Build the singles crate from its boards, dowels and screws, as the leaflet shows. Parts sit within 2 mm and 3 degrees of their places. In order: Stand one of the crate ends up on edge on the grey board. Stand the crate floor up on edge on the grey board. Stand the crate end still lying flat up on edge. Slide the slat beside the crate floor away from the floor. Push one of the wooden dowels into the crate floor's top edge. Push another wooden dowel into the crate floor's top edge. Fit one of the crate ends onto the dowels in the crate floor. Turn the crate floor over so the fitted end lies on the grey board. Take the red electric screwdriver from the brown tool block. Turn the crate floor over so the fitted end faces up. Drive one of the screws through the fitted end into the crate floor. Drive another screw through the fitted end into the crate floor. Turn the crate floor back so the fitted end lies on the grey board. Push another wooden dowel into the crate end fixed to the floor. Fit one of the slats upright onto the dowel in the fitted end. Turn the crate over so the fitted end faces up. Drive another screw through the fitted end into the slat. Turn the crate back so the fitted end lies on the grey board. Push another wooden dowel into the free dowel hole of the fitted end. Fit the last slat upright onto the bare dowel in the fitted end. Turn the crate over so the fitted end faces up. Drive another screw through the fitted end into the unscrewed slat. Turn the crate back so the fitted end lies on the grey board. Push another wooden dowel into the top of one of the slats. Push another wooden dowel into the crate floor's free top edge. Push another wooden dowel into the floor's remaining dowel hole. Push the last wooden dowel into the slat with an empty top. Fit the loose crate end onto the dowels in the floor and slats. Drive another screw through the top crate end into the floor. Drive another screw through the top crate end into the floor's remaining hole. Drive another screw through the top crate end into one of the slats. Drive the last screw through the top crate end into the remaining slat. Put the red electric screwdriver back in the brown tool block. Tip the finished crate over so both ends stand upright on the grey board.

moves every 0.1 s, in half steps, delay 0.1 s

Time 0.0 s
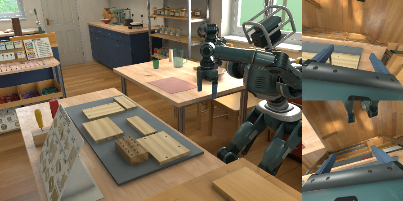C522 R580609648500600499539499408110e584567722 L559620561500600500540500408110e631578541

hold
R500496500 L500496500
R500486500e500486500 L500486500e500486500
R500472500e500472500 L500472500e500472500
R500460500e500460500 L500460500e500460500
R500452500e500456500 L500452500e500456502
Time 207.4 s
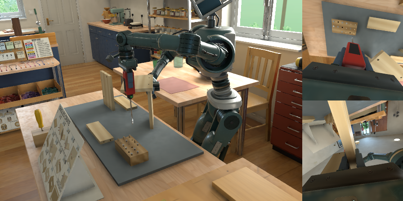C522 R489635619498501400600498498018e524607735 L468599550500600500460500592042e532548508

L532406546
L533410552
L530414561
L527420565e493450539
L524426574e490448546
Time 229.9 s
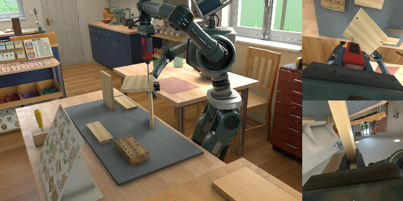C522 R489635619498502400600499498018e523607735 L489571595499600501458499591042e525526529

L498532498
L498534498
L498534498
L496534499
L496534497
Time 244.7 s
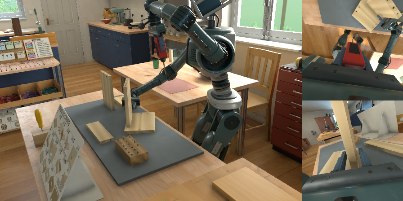C522 R458659622499501400400499501038e524632704 L507570598515599505461502592042e528527527

R502500562
R503498556
R516496542502502500500
R532492526502504500500
R556488515504506501500
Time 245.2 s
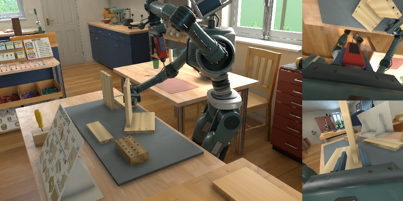C522 R460658636498502400400499502038e528631713 L507571598515599505461502592042e528527527

R573482507506506503500
R585480501506508503500
R585480499506508503500
R572484499504506501500
R552486499504504501500
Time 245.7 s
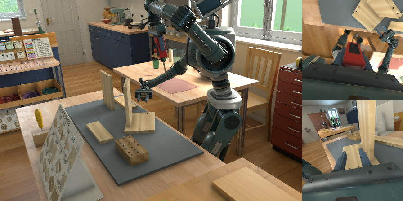C522 R478654638491508401400496508038e545631730 L507570598515599505461502592042e528527527

R528492498
hold
hold
hold
B500500501
B499503511
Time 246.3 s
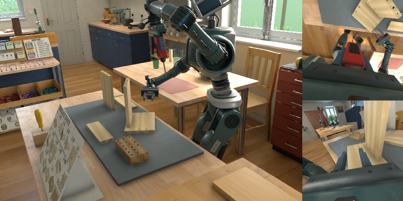C522 R485653638490510401401495510038e550629735 L507570598515599505461502592042e528527527

B497507528
B495512545
B493515557
B493517561
B493515557
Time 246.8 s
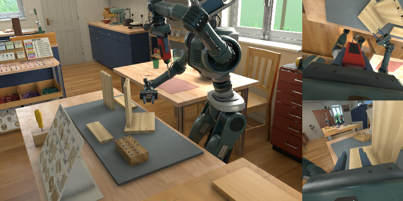C522 R487653622501509400400496498038e540629726 L513570585514599506451502587042e542527516

B495512546
B497507529
B499503513
B499504515
B499509531
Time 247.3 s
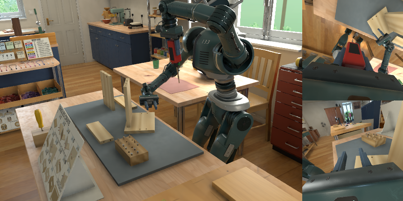C522 R491653602516510402401495484038e529629713 L523570569513599509439501579042e561527506

B498514549
B497517559
B497517561
B498515555
B498511541
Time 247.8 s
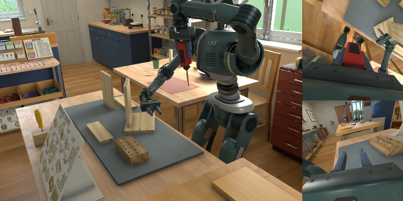C522 R498653579532509406406495467038e516629695 L535571553512599511426501567042e583527496

B499506522
hold
hold
hold
hold
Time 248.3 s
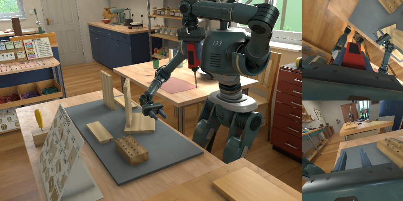C522 R502653570539509409408495460038e512629686 L541570546511599511421502561042e594527493

hold
hold
R500500500502500502481
R496500499513502506500
R490500497526504513500
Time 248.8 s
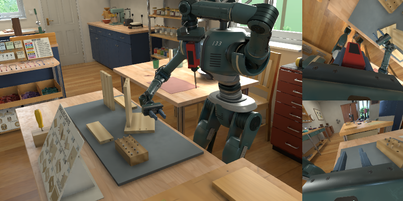C522 R502653570539510409408495460038e512629686 L541570546511599511421502561042e593527494

R481498490541508519500
R476498485551508522500
R467496476555508523500
R458498469557508521500
R448502458559506521500
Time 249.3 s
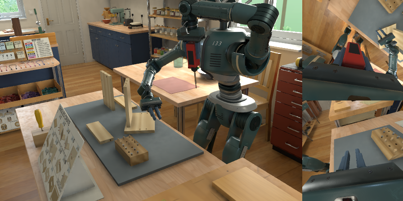C522 R497652566530549418407495463019e495611684 L541570546511599511421502561042e594527494

R437506454561506522500
R427508453564504524500
R422510456566502524500
R419516464563500522500
R416520473561496520500
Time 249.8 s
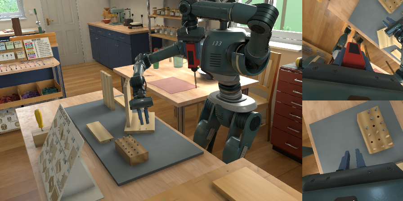C522 R480654555513589457407496464019e481597653 L541570546511599511421502561042e594527494

R423522484553494517500
R436520492542494515500
R460516499528496511500
hold
R498504502502500500500
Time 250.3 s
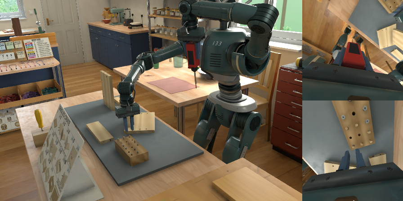C522 R462658551500600499408500460019e486590621 L541570546511599511421502561042e594527494

hold
hold
hold
hold
R501508494
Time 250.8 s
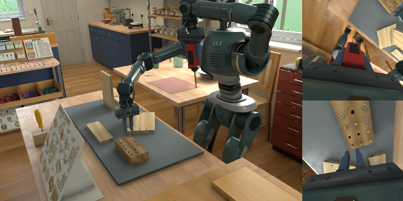C522 R462659551500600500408500460019e486590621 L541570546511599511421502561042e594527493

R503518490
R504526487
R503528492
R501524496
R500518498
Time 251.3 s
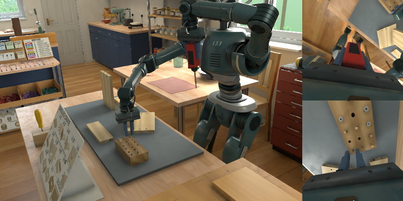C522 R463664549500600500408500460019e489593617 L541570546511599511421502561042e594527493

R500510500
hold
R500500500
R500500500500500500481
hold
hold
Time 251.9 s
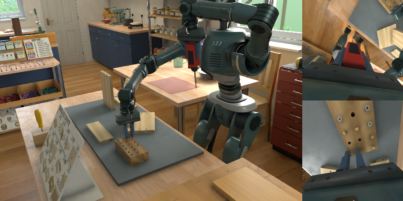C522 R463666549500600500408500460014e489594617 L541570546511599511421502561042e594527493

hold
hold
hold
R500488500
R500478500
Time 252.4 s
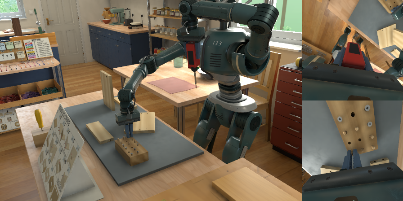C522 R463666549500600500408500460006e489594617 L541570546511599511421502561042e594527493

R500466502
R501460504500504500500
R506448515498518502500
R512438529496532502500
R516426546493548505500
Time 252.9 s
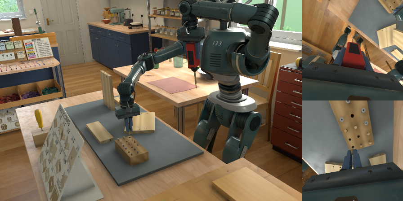C522 R463657550499600500406499465006e486590621 L541571546511599512421502561042e594527493

R522420560493560505500
R525420569490566503500
R526424573490568501500
R526434579490570501500
R529442585490570501500
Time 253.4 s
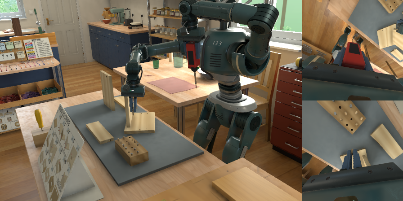C522 R469637565493600493402494518006e478581644 L541570546511599512421502561042e594527493

R530452593490570499500
R529464597488570498500
R529478601490568497500
R528490605489568495500
R528506607489564495500
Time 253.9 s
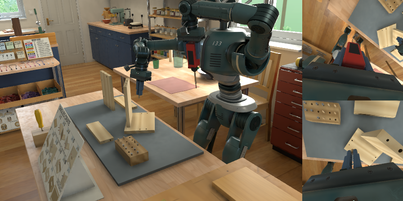C522 R477625593486598489436500577006e481577676 L541570546511599512421502561042e594527493

R526520606491560493500
R521534602493556493500
R517546599495552491500
R512558593497546490500
R507570586499542490500
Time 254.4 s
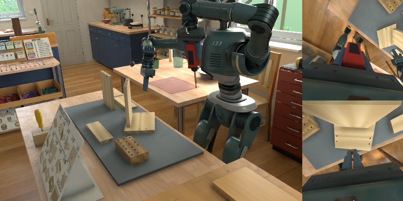C522 R483631617485598488479508597006e493579699 L541570546511599512421502561042e594527493

R499582573502534488500
R492590560504528487500
R481594541508520487500
R473594524510512487500e481520480
R471578508511504489500e469520466
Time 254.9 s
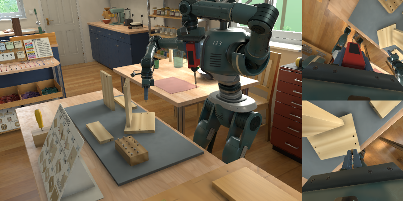C522 R482653635493600494509506599006e502582709 L541570546511599511421502561042e594527493

R473556497509500493500
R485530496505500495500
hold
R500500500
hold
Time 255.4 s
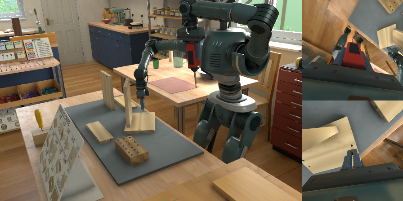C522 R477666635500600501512499599006e497586703 L541570546511599511421502561042e594527494

R498500500
R494504501
R488510500
R488514500
R490514501
R494512501
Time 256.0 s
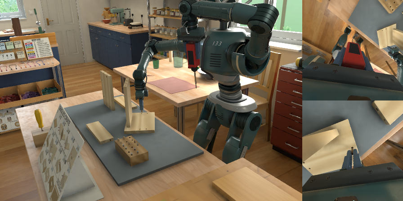C522 R475668635501600501512499599006e496586702 L541570546511599511421502561042e594527494

R498512500
R502510500
R500510500
hold
hold
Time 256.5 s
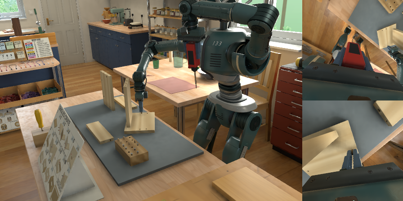C522 R474671636500600501512499599006e496587701 L541570546511599511421502561042e594527494

hold
R500498500498500500510
R500494500500500500509
R500480500
R500470500
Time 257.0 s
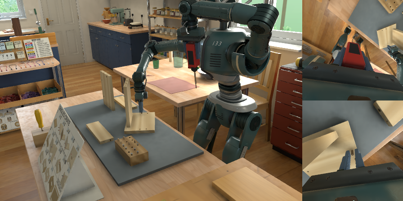C522 R474670636501600501512499599015e496587701 L541570546511599511421502561042e594527494

R500478500
hold
R500498500
R500500500500500500485
hold
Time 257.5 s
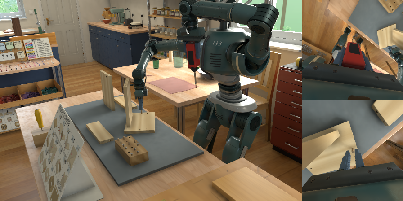C522 R474666635500600501512499599015e496586702 L541570546511599511421502561042e594527494

hold
hold
hold
R500510500
R500520502
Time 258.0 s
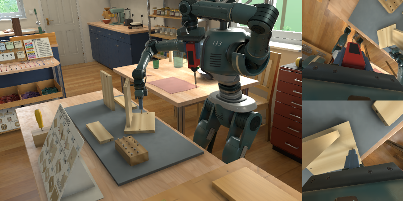C522 R474667635500600501512499599000e496586702 L541570546511599511421502561042e594527494

R500520502
R502514500
R502514500500500500500
R502514500
hold
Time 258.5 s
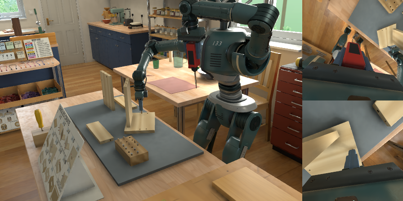C522 R474669636500600500512500599000e496587702 L541570546511599511421501561042e594527494

hold
R502508502
R500502502
R500502502
hold
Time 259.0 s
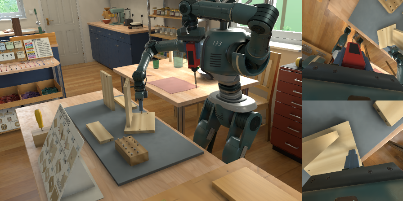C522 R474669636500600500512500599000e496587702 L541570546511599511421502561042e594527493

hold
hold
R500496500
R500490502
R505484509498502502500
R510482517499504506500
